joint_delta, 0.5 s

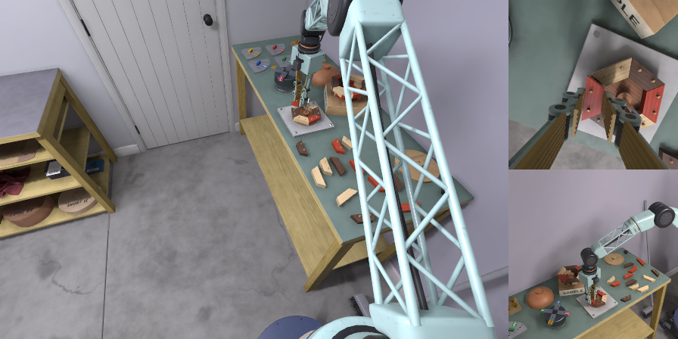R joints -5 66 54 0 60 58, 1068 83 87, 0 0 -100, -80 -60 0, 29. Torso joints 222. Base. Camera 55 217 795, 62 6 -78, 9 -100 0

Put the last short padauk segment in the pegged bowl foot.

R501502517500481489491 B500500500
